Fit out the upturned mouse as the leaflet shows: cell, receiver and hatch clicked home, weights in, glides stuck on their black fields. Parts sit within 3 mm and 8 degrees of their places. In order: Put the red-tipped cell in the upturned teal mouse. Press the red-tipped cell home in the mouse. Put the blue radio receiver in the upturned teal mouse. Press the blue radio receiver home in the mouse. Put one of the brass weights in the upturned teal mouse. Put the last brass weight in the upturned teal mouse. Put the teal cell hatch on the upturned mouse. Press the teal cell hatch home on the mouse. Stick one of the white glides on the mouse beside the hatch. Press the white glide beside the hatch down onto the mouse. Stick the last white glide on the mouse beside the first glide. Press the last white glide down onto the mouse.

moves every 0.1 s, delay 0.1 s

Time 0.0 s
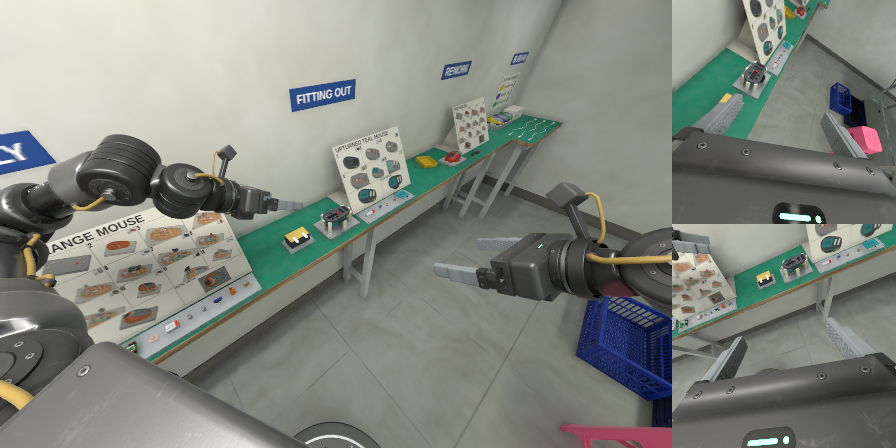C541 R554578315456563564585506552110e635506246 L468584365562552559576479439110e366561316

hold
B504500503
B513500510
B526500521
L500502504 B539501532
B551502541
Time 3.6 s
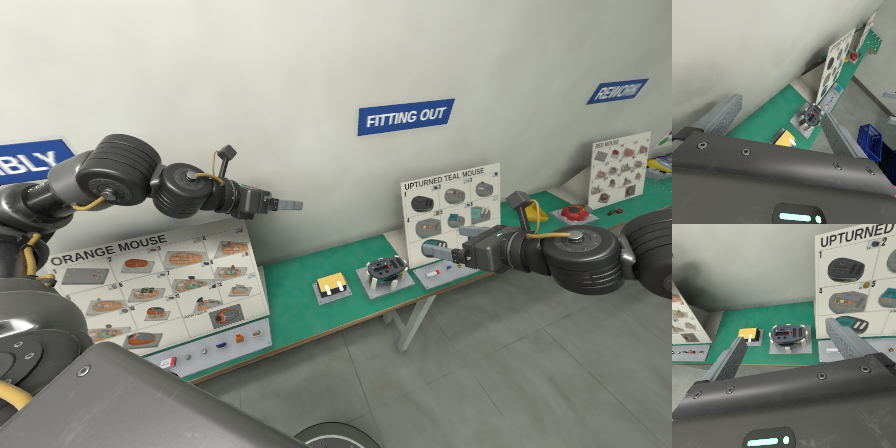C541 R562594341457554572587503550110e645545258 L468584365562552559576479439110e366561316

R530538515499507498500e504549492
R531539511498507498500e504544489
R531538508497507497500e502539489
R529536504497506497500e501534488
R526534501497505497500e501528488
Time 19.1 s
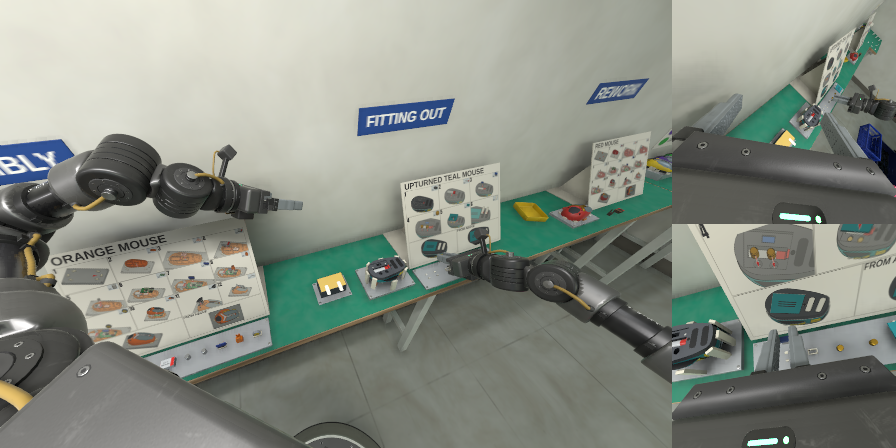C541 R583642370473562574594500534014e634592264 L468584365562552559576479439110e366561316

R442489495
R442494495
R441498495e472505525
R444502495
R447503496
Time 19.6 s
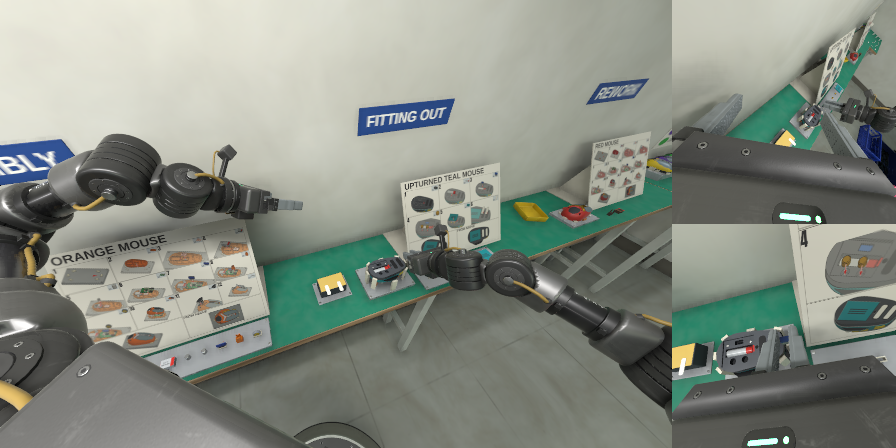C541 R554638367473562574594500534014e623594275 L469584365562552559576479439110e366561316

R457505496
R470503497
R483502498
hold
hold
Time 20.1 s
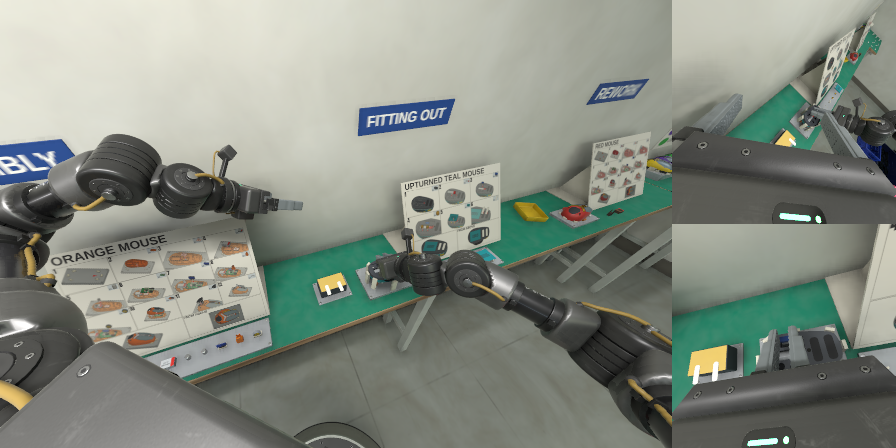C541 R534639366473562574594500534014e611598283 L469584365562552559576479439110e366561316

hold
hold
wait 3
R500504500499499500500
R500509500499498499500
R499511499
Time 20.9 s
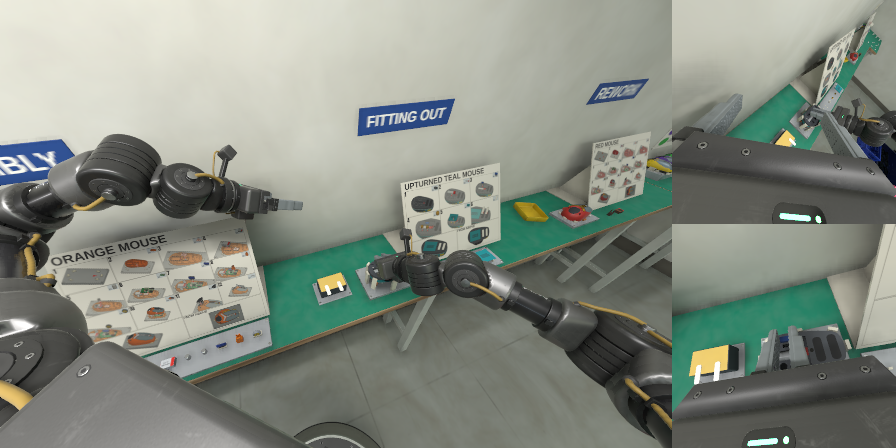C541 R534640366473562574594500534014e611598283 L469584365562552559576479439110e366561316

R500510499
R500507499
R501505500
R500503500
R500503500
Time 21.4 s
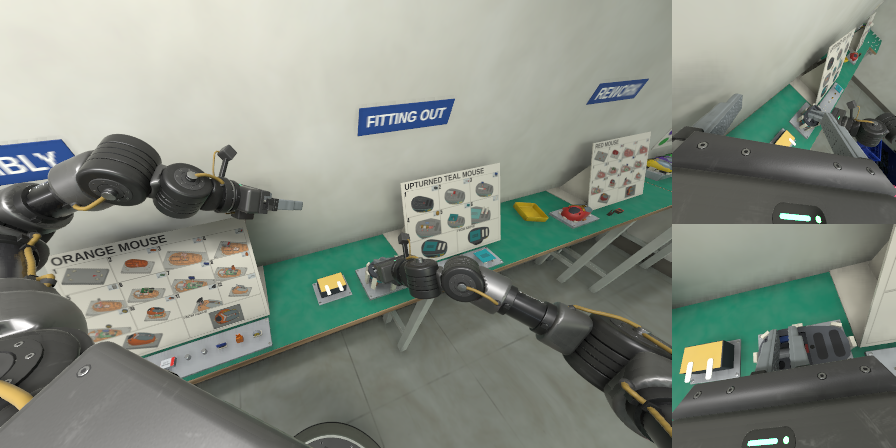C541 R534644366472563573593500536014e611600282 L469584365562552559576479439110e366561316

hold
hold
hold
R500499500500500501510
R500499500500500501505
R500500500500500500500
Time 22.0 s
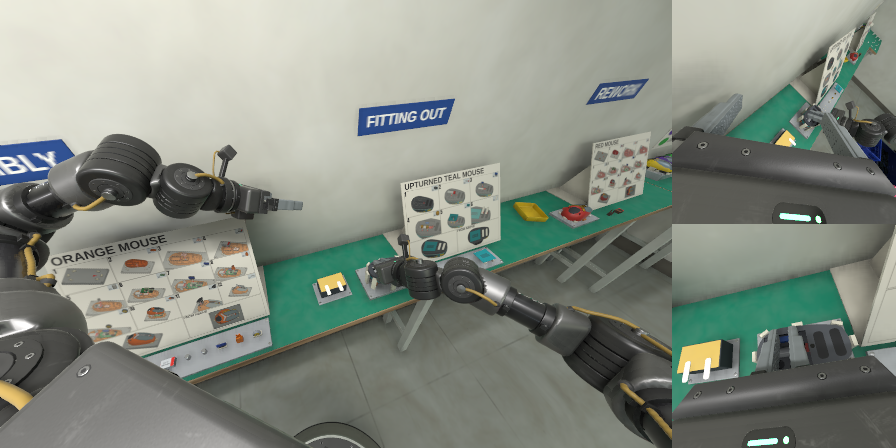C541 R534645366472563573593500536014e611600282 L469584365562552559576479439110e366561316

hold
hold
hold
R500498500
R500496500
R500495500
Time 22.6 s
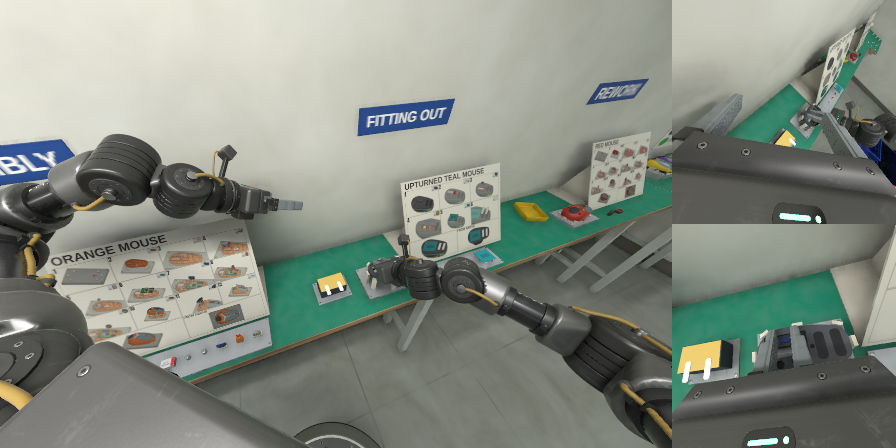C541 R534644366472563573593500536019e611599282 L469584365562552559576479439110e366561316

hold
hold
hold
R500501500500500500481
R500503500
R500505500
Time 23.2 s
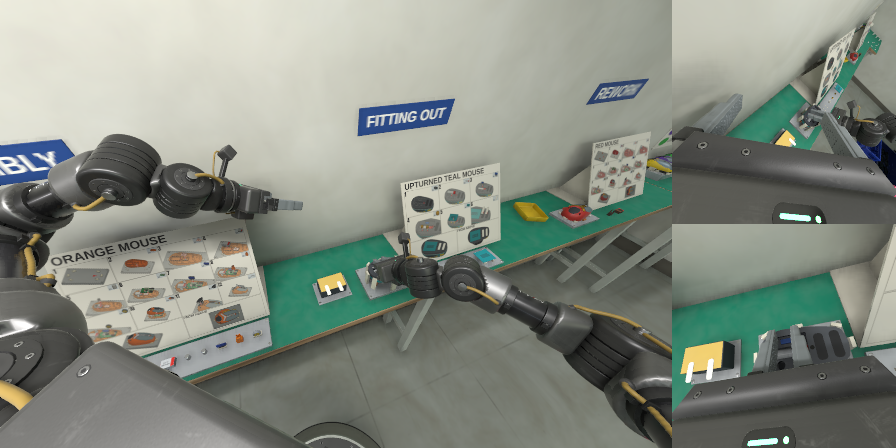C541 R534644366472562573593500536018e611599282 L469584365562552559576479439110e366561316

R500506500
R500507499
R500508499
R501507499
R501509499
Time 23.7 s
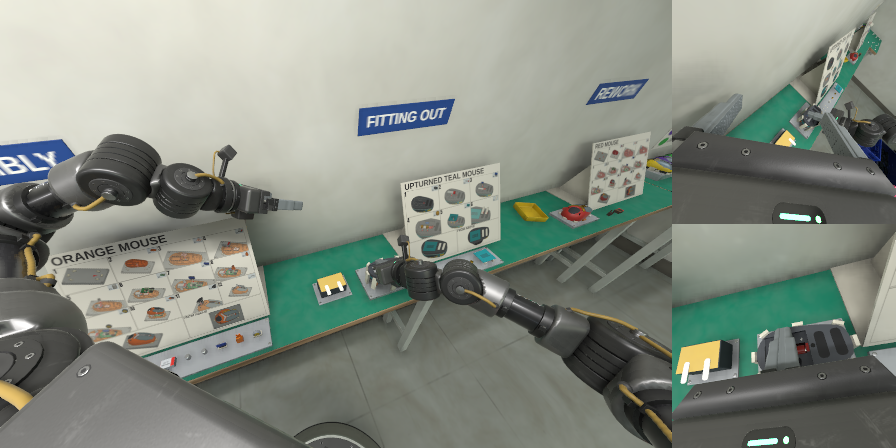C541 R534646366472562574593500536000e610601282 L469584365562552559576479439110e366561316

hold
R501508499
R501502499
R501495499
R501490500
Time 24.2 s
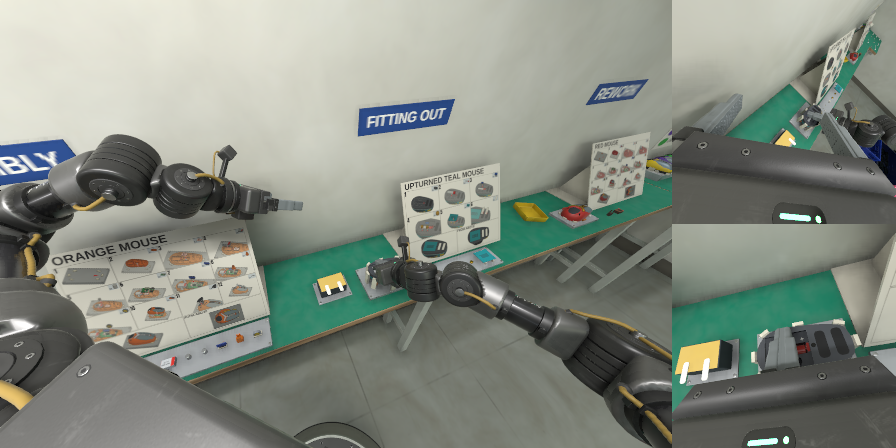C541 R534646366472562573593500536000e611600282 L469584365562552559576479439110e366561316

R500486501
R500490500
hold
hold
hold
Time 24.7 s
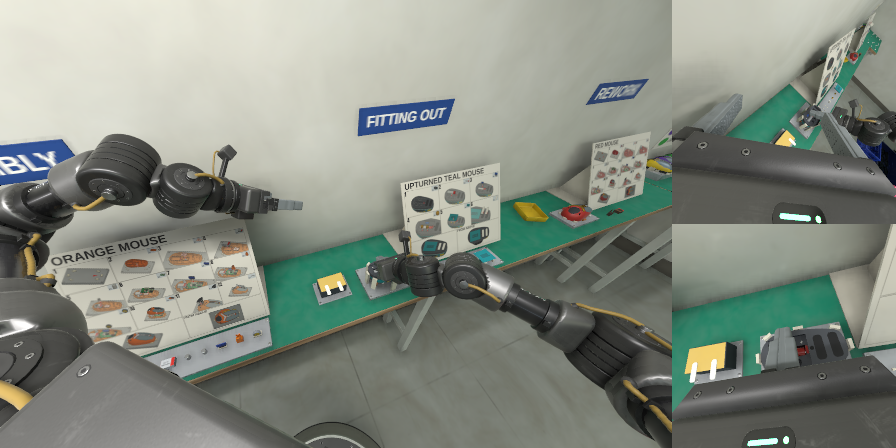C541 R534642366472562573593500536000e611598283 L469584365562552559576479439110e366561316

R510495501500500500520
R521491501501500500500
R538490503
R550495504501500501500
R559498505502501501500
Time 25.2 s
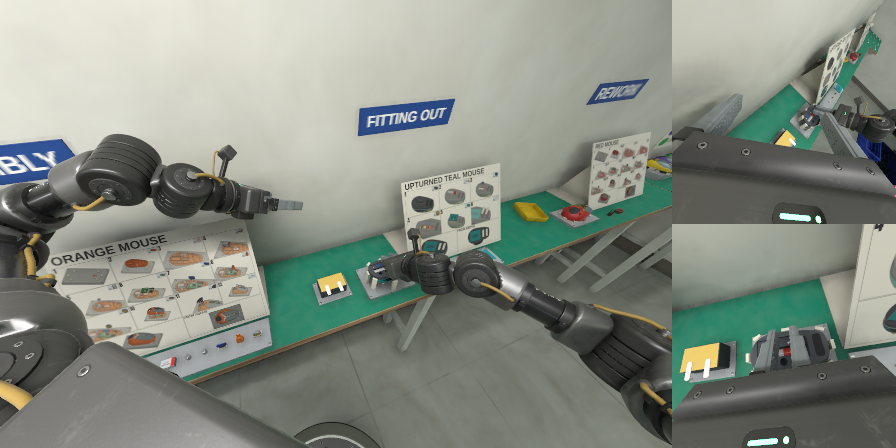C541 R545639367472562574593500536020e620595278 L469584365562552559576479439110e366561316

R560501505
R559503505502500501500
R558504505502500501500
R559508504
R557509505502501501500
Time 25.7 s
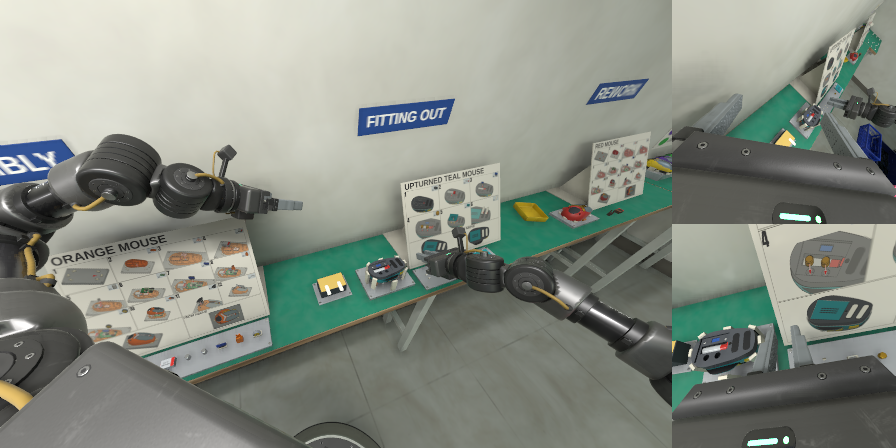C541 R572640369472559575594500535020e631593267 L469584365562552559576479439110e366561316

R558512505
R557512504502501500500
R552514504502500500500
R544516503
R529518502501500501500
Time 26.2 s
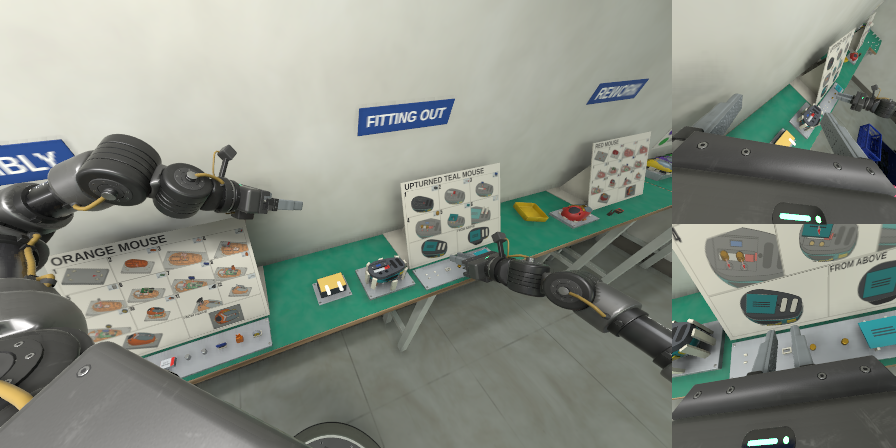C541 R602646371472557577594500534020e637592258 L468584365562552559576479439110e366561316

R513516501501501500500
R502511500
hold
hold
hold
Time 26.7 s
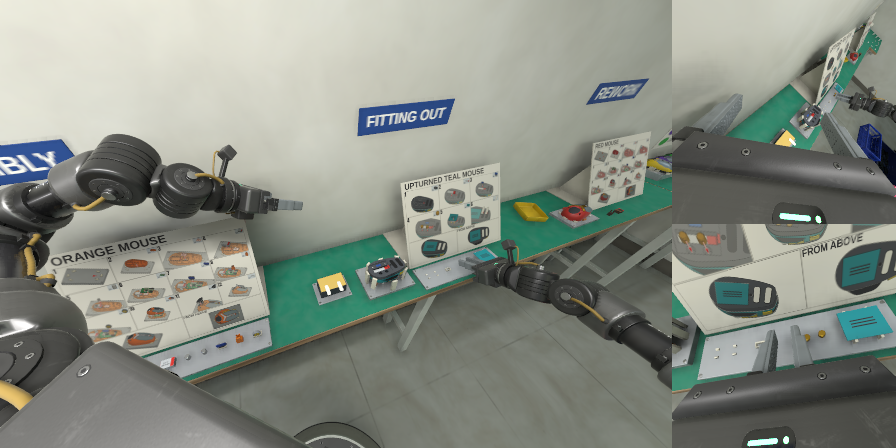C541 R608652372472556578594500534020e637594258 L469584365562552559576479439110e366561316

hold
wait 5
R503500501499503500500
R506500503498506500500
R509500504496510499500
R512500505495513499500
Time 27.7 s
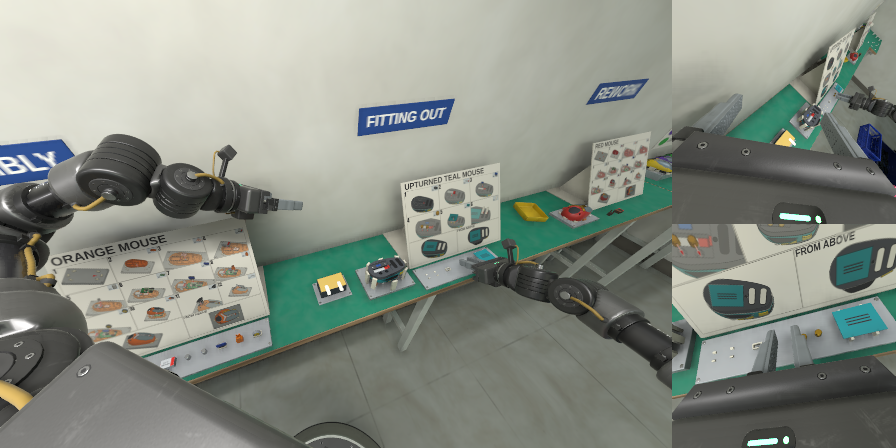C541 R610652373478558578596500526020e636594259 L469584365562552559576479439110e366561316

R512499505495514499500
R511500505496512499500
R508500504497509499500
R506500502497506499500
hold
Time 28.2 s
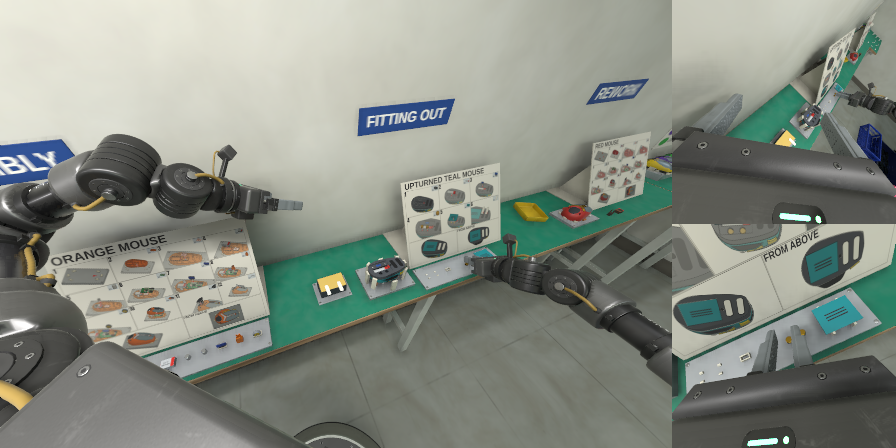C541 R615652375494564577600500508020e635593262 L469584365562552559576479439110e366561316

R501500500
R501501500500501500500
R500500500
hold
hold
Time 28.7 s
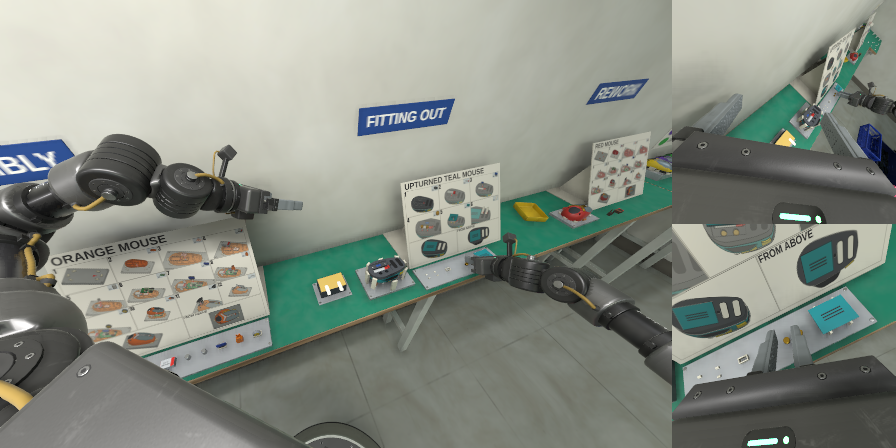C541 R615652375495564576600500507020e634593262 L469584365562552559576479439110e366561316

hold
R500505503500499500500
R500510505500498500500
R499513504
R499512502
R500509500
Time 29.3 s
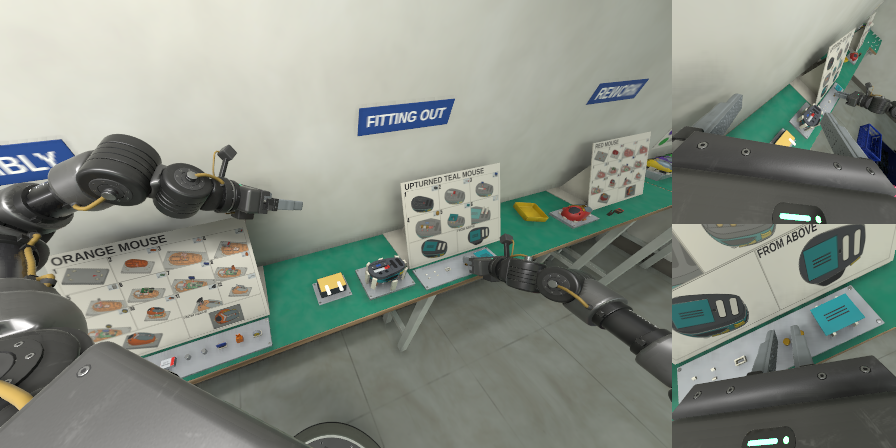C541 R615656376494564576600500508020e632595264 L469584365562552559576479439110e366561316

R500506500
hold
R500501500
hold
hold
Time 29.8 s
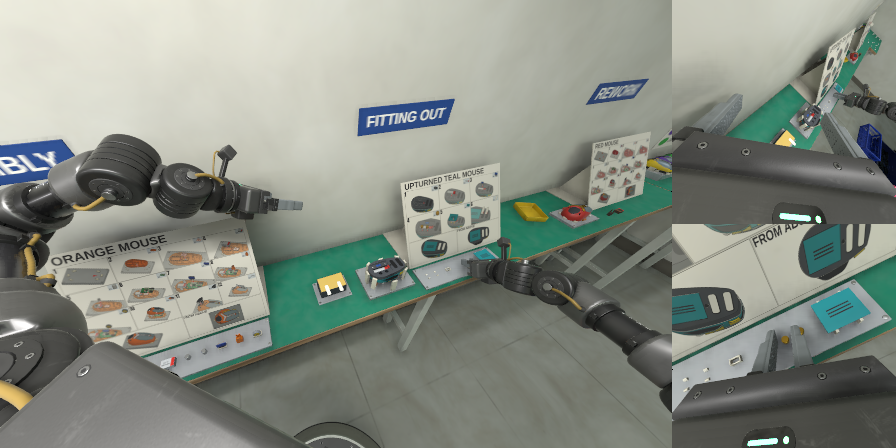C541 R615658376494564576600500508020e632596264 L469584365562552559576479439110e366561316

hold
hold
hold
R500500500500500500480
hold
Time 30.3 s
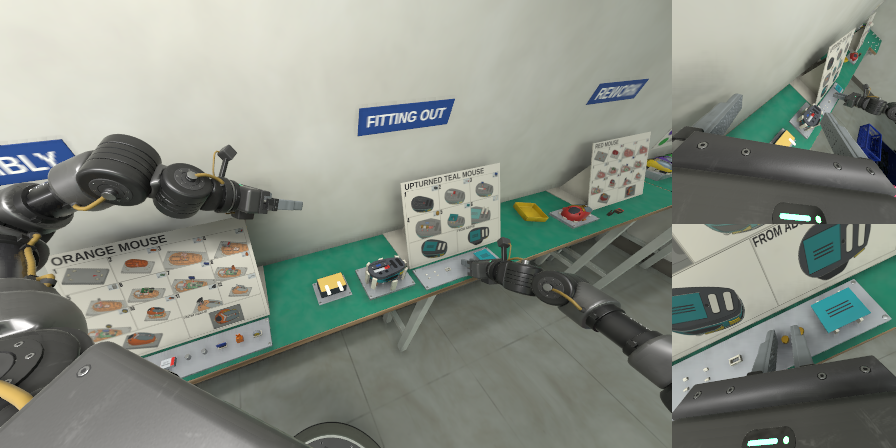C541 R615658376494564576600500508020e632596264 L469584365562552559576479439110e366561316

hold
hold
hold
hold
R500496500
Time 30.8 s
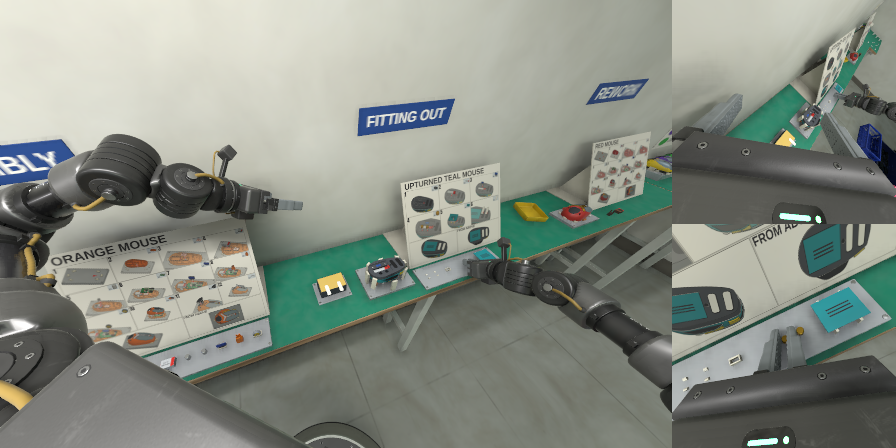C541 R615658376494564576600500508010e632596264 L469584365562552559576479439110e366561316

R500490500
R500482500
R500476500499499500500
R496469499499497500500
R487461497498496500500
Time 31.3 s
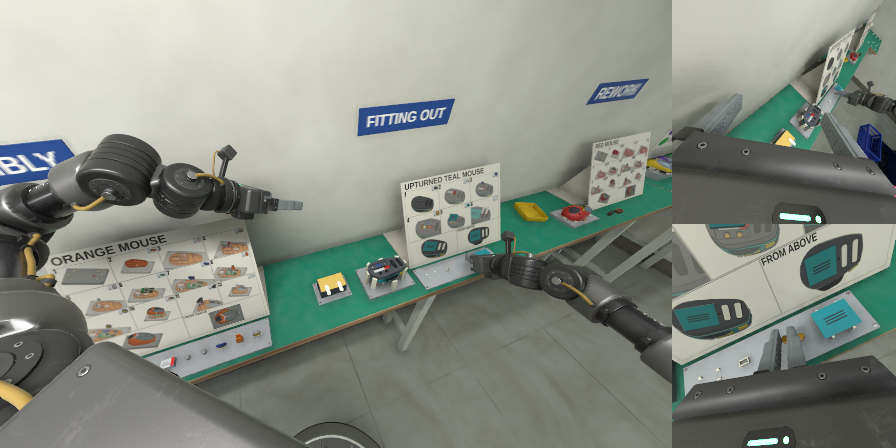C541 R615648376493565576600500510010e635591263 L469584365562552559576479439110e366561316

R473465494498496500500
R460478491498496499500
R450492488498495499500
R446498488498495500500
R446500488498495500500
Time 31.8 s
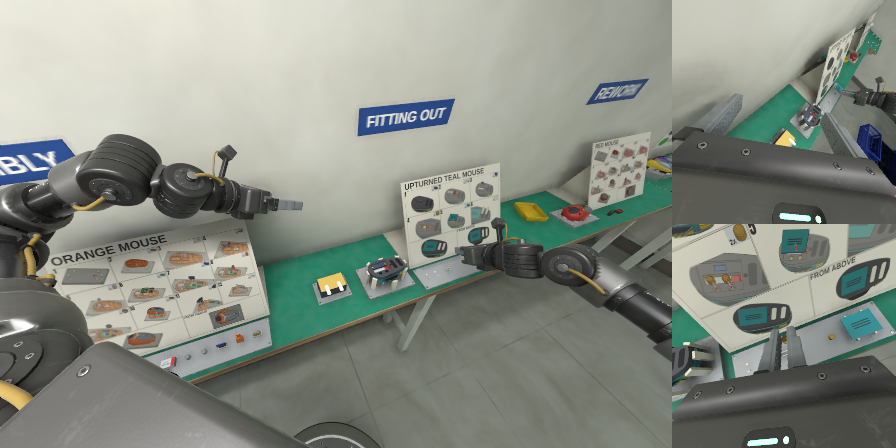C541 R597638372488567573599499517010e635587265 L469584365562552559576479439110e366561316

R446500488498495500500e488501514
R446500487498495499500
R447500487498496499500
R445501487498496500500
R446501487498495500500
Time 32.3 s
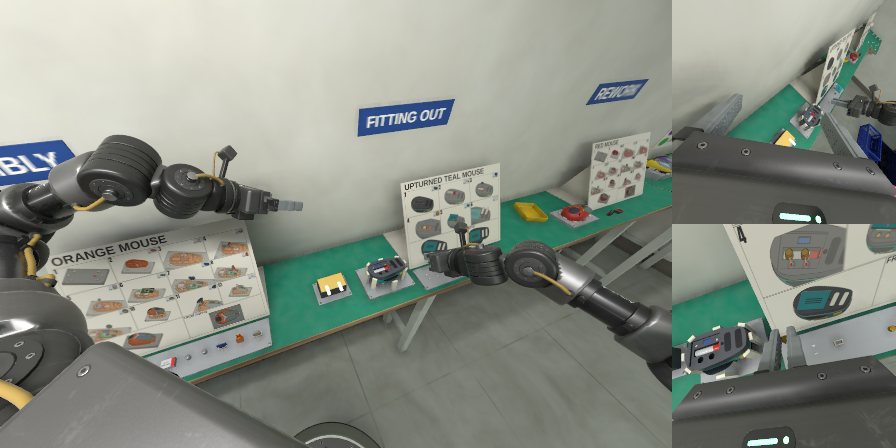C541 R570639366483569570597499524010e629589272 L469584365562552559576479439110e366561316

R446501487498495499500
R447500488498495499500
R448500488498496500500
R452501489498496500500
R462503491499497499500
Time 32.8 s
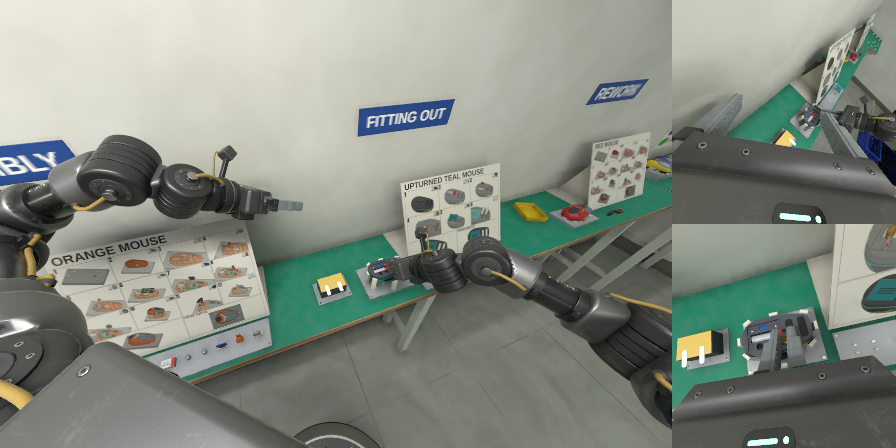C541 R543639360478571566595499532010e616591282 L469584365562552559576479439110e366561316

R476506494499497499500
R488507497
hold
hold
hold
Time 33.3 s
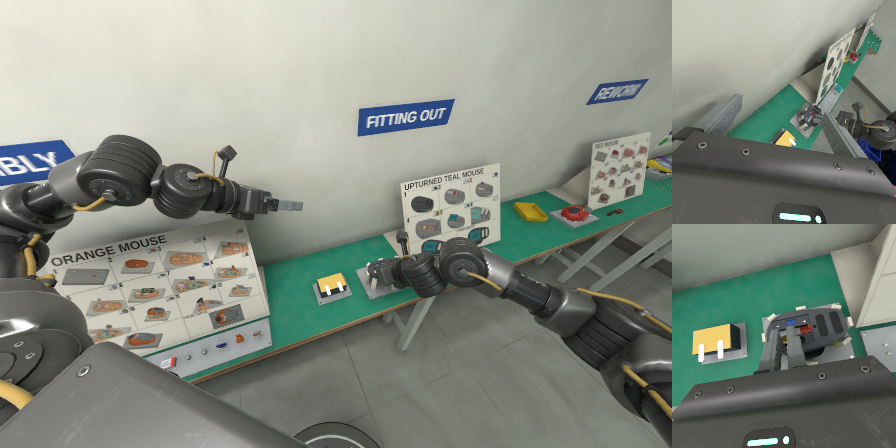C541 R534641358477573565594499535010e609593287 L469584365562552559576479439110e366561316

hold
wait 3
R500504499
R500508499
R500509499
R501506499
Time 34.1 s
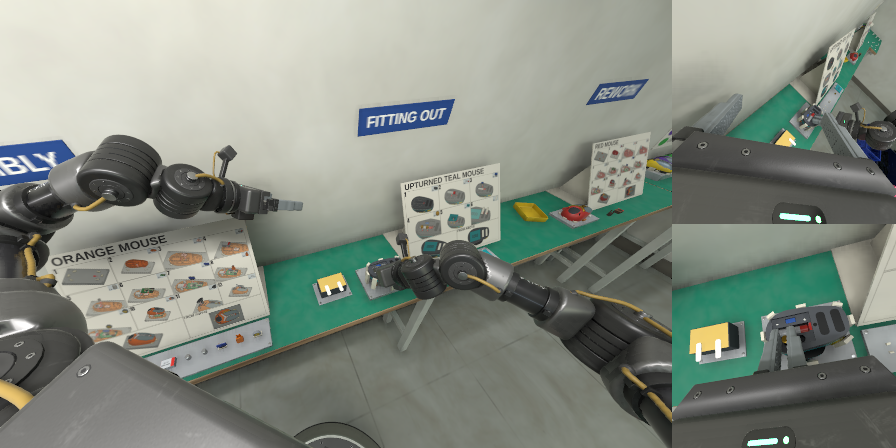C541 R534644358477573565594499535010e609594286 L469584365562552559576479439110e366561316

R501505499
hold
R500502499
hold
hold
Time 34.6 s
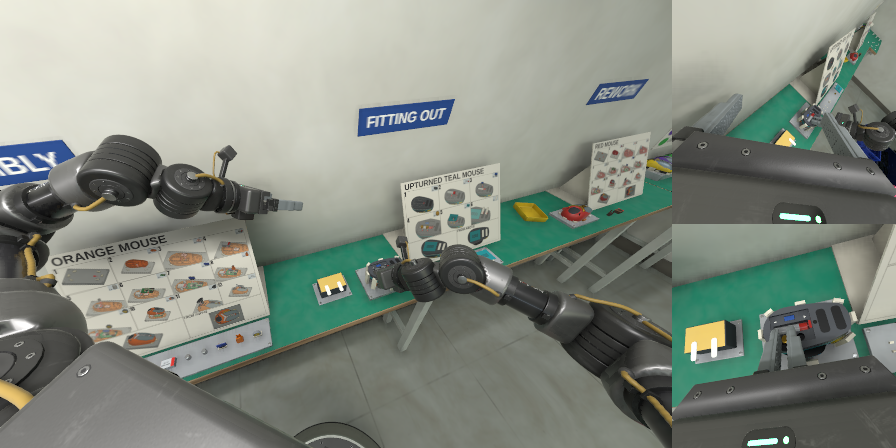C541 R534645357477572565594499535010e609595285 L469584365562552559576479439110e366561316

R500500500
hold
R500500500500500500510
R500500500500500500506
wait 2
R500497500
R499493500
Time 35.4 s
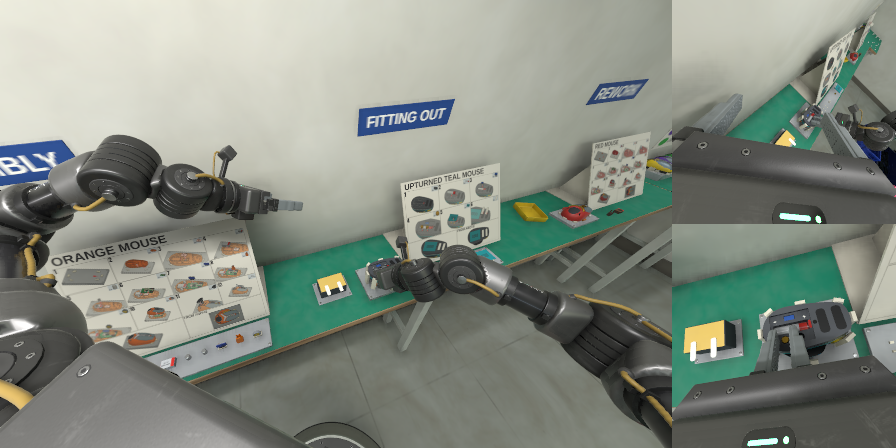C541 R534645357477573565594499535016e609595285 L469584365562552559576479439110e366561316

R504489501
R511487502501500501500
R525488505502501501500
R539491508503500501500
R550495511503500501500
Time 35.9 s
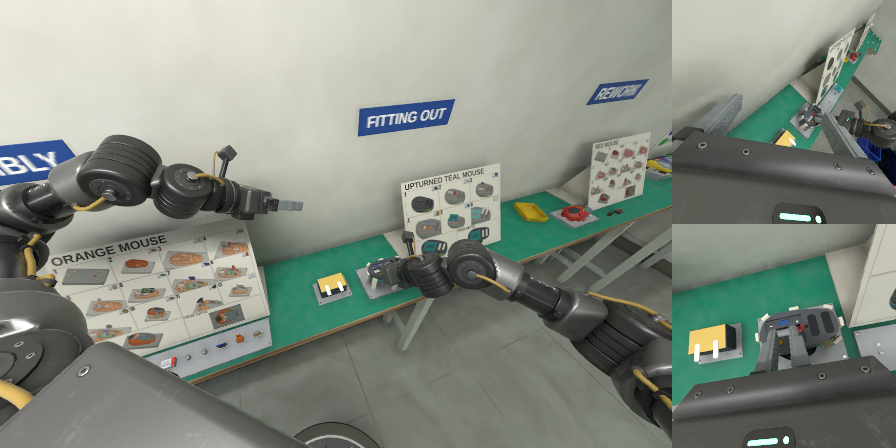C541 R541640359477571566594499535016e616592282 L469584365562552559576479439110e366561316

R553497512503500502500
R553499511503500502500
R552501511504500502500
R553503512504500501500
R553505512504500501500
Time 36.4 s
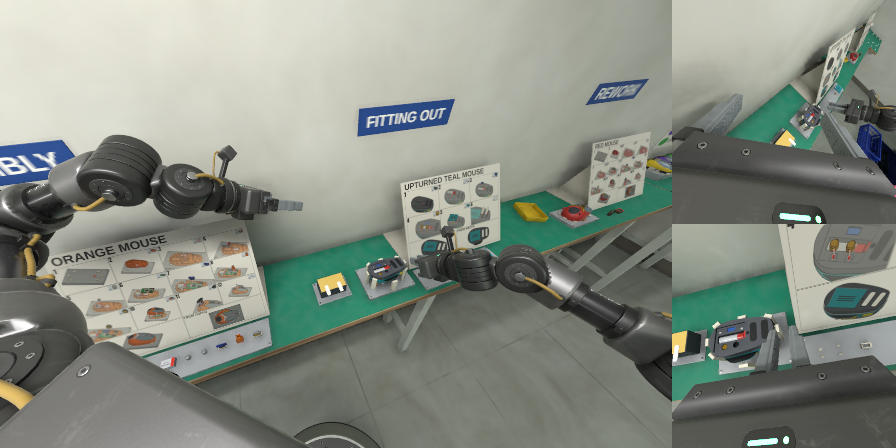C541 R567639365474567570594499535016e630591269 L469584365562552559576479439110e366561316

R553506511503501501500
R552507511503501502500
R551507511504500502500
R552508511504500501500
R552508511503500501500
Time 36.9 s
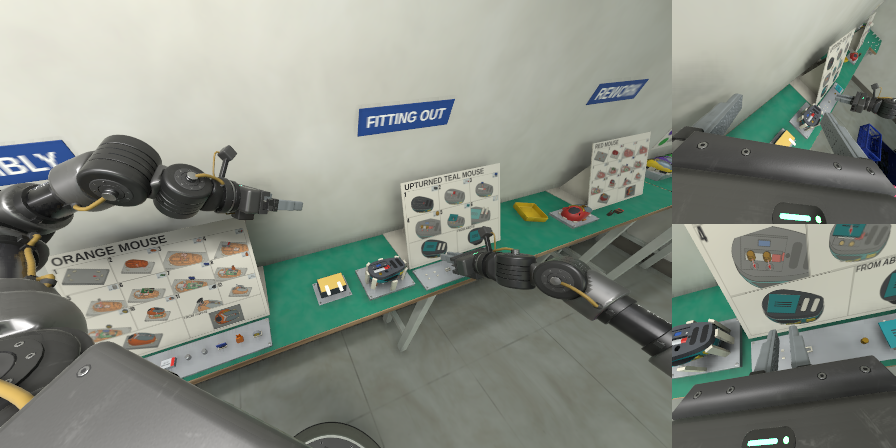C541 R594643370473562574594500535016e636590261 L469584365562552559576479439110e366561316

R552508511503501502500
R549510510504501502500
R545513509
R533515507503500500500
R517515505502500500500
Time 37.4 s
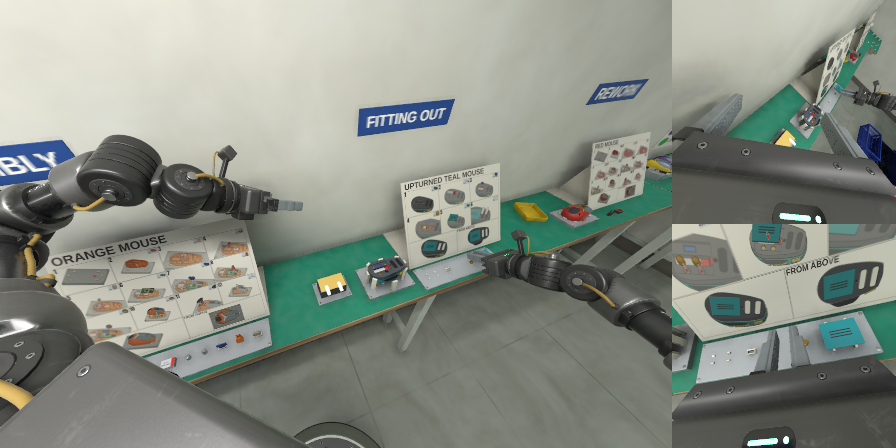C541 R616647375472558577594500534016e636591261 L468584365562552559576479439110e366561316

R505513501
R501505500
hold
R500500500
hold
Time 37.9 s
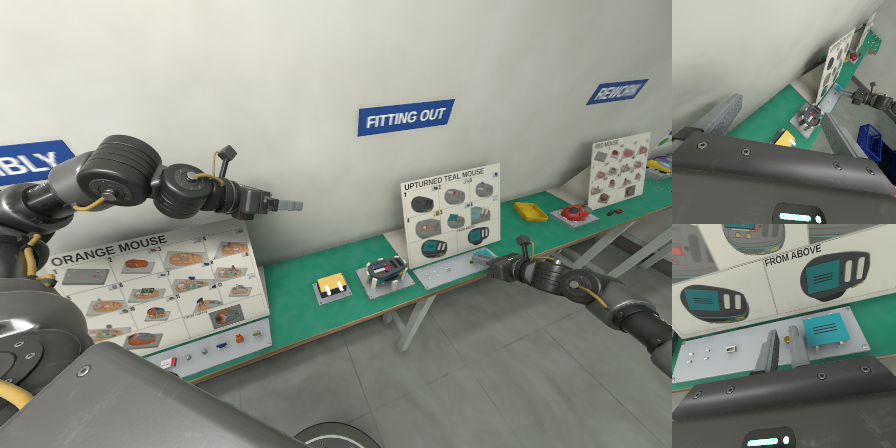C541 R621652376472556578594500534016e635593262 L469584365562552559576479439110e366561316

R500501501
R499505502
R498511504
R498513504
R498511504
R499508502
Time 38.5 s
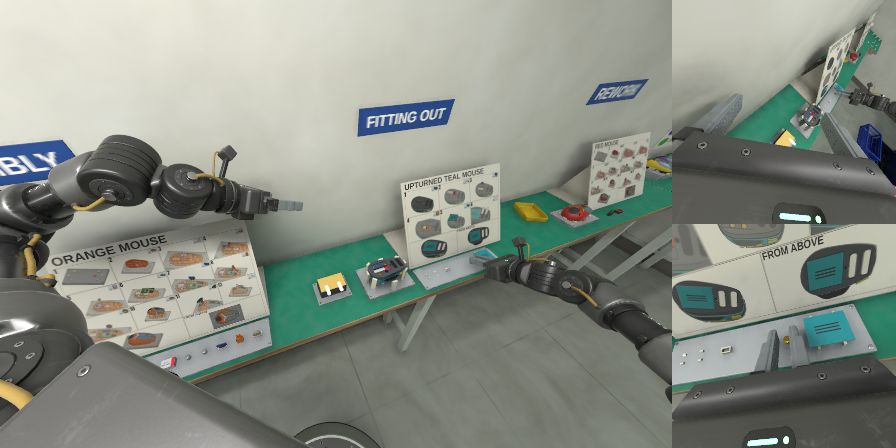C541 R620655378472556578594500534016e632594264 L469584365562552559576479439110e366561316

R499506501
hold
hold
hold
R501500500500500500484
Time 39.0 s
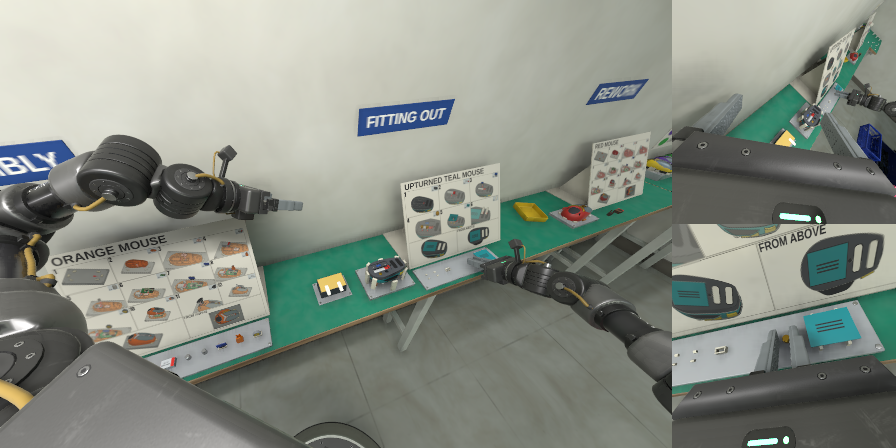C541 R620658378472556578594500534016e631596266 L469584365562552559576479439110e366561316

hold
hold
hold
R499493499
R498482499
R489473497499500500500
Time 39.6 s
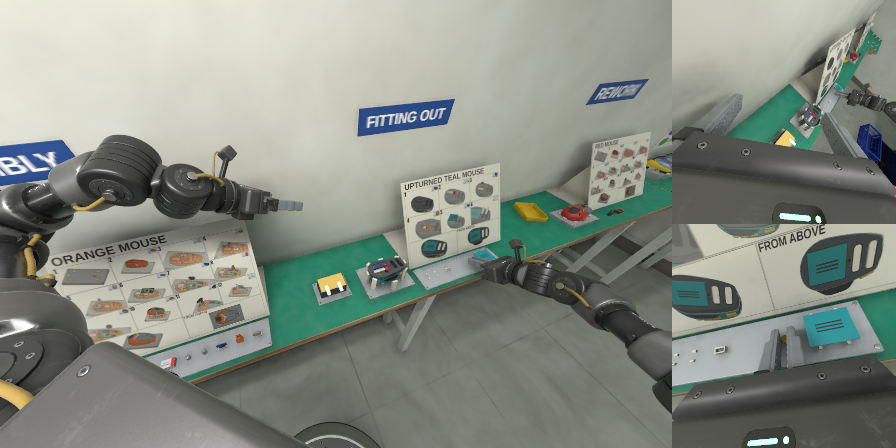C541 R620656378472556578594500534009e632594265 L469584365562552559576479439110e366561316

R472469494
R456472490498500499500
R447480488498499499500
R444488487498499499500
R442491487498499499500
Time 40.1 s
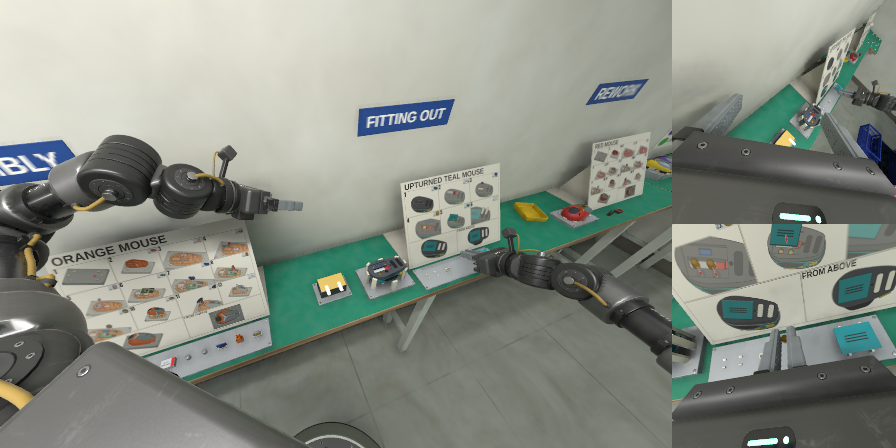C541 R605644375473558577594499534009e636591261 L469584365562552559576479439110e366561316

R442492487498500499500
R444492487498500499500
R443493486498500500500
R443494486498499500500e485502518
R442497487498499499500
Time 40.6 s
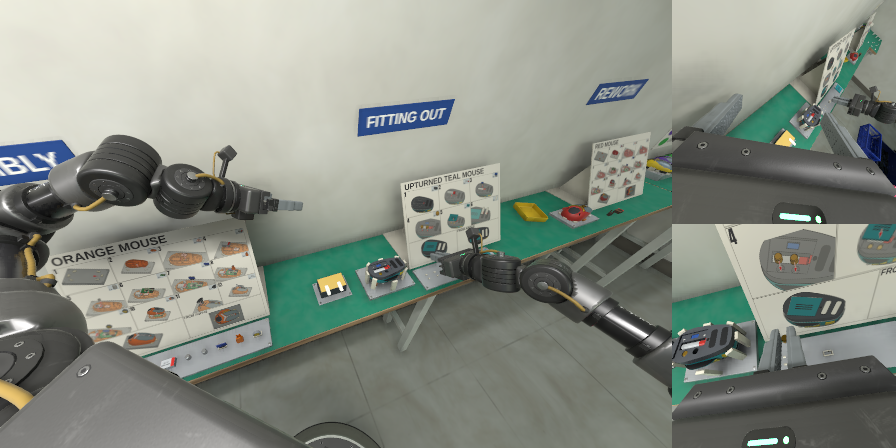C541 R576640368474561575594499534009e632593265 L469584365562552559576479439110e366561316

R442500488498499499500
R444503487498500499500
R448504488498500499500
R458504490498500499500
R469503493
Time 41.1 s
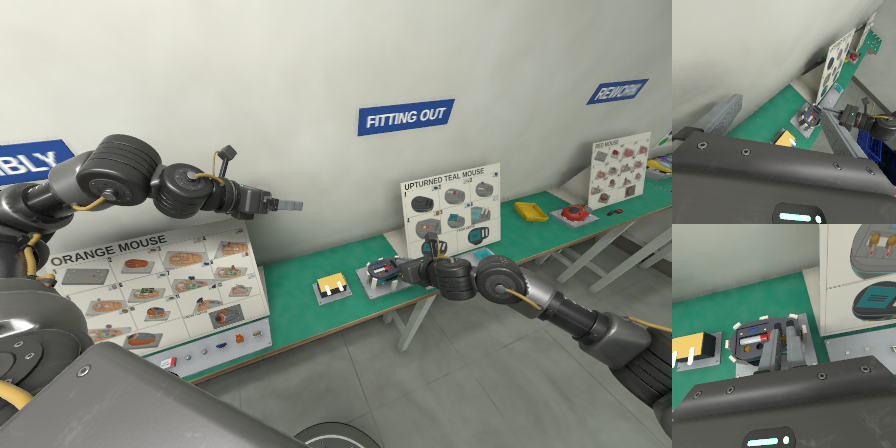C541 R548640362474564572594499535009e621596276 L469584365562552559576479439110e366561316

R483502496
R493501498
hold
hold
hold
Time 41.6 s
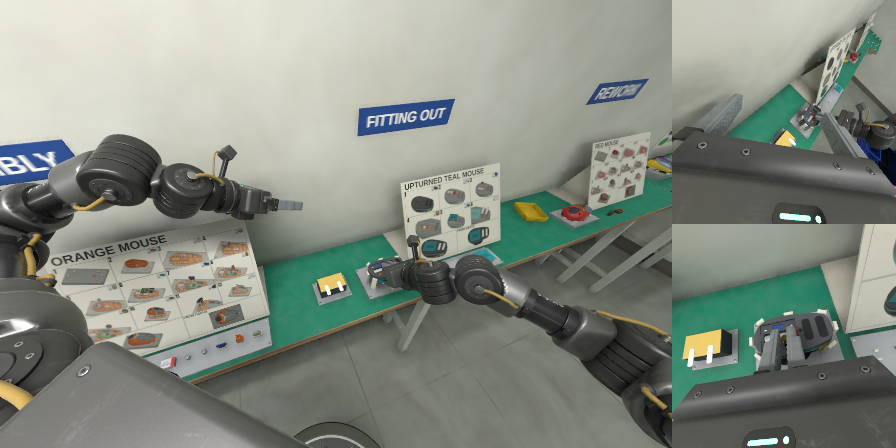C541 R539641360474565572594499535009e615598279 L469584365562552559576479439110e366561316

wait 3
R501503499
R501506498
R501507498
R501506499
R501505499
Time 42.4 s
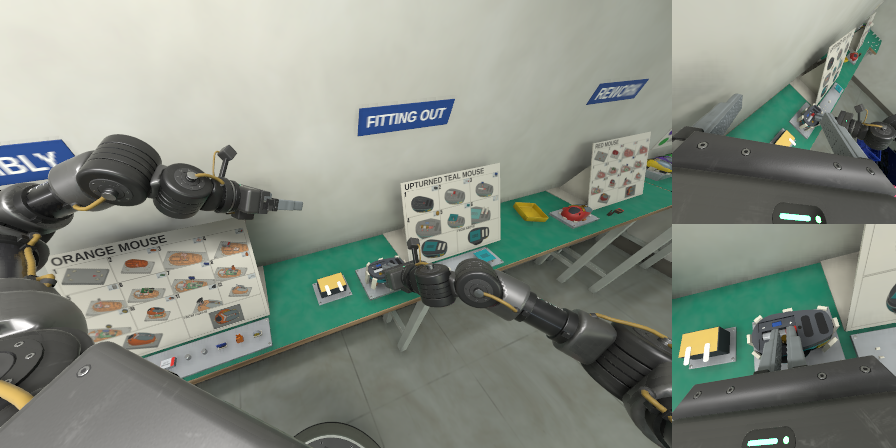C541 R540644359474565572594499535009e616599278 L469584365562552559576479439110e366561316

R500504499
hold
hold
hold
R500500500500500500510
R500500500500500500507
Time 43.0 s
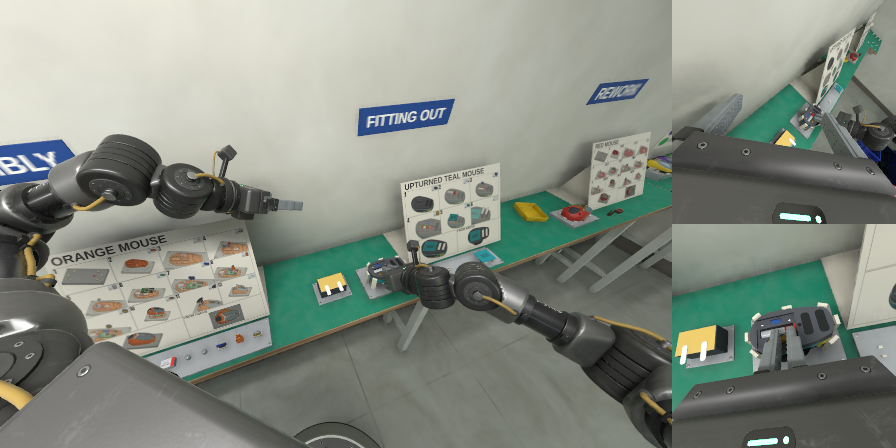C541 R540645359474565572594499535009e616600278 L469584365562552559576479439110e366561316

hold
hold
R500496500
R500491501
R507486504
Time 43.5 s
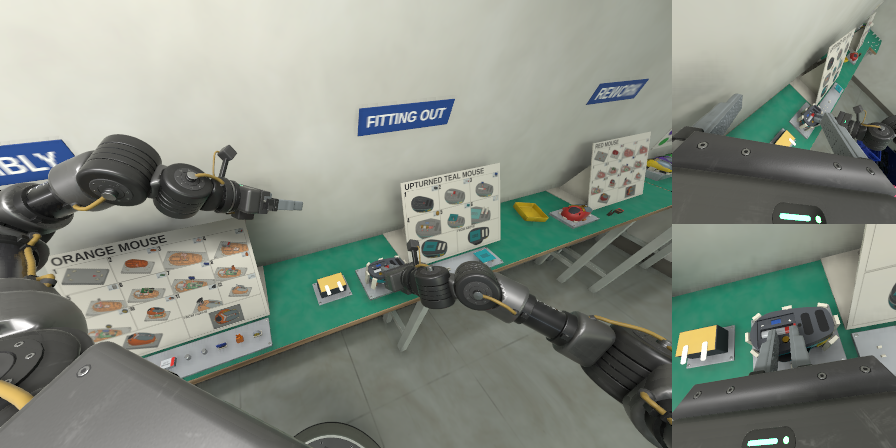C541 R540644359474565572594499535016e616600278 L469584365562552559576479439110e366561316

R521486509
R530489512
R528494511
R518498506
R509499503
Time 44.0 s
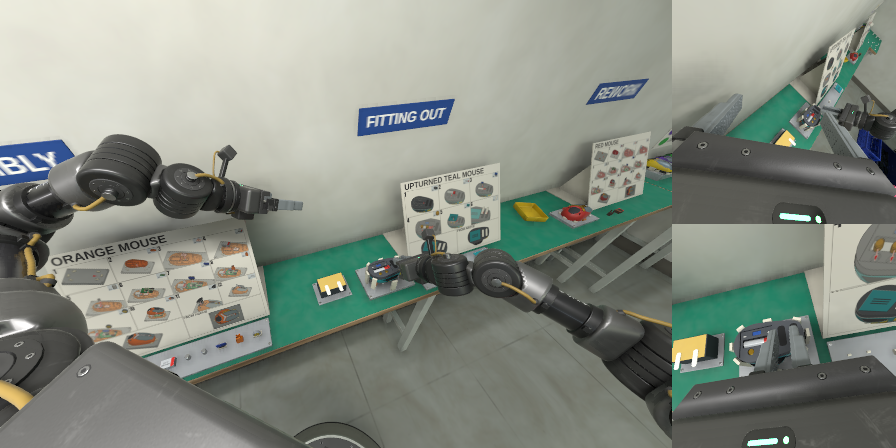C541 R550639364474565572594499535016e621594276 L468584365562552559576479439110e366561316

hold
hold
hold
R511499502500500500540
R524499505501500500540
R540499509502500501540
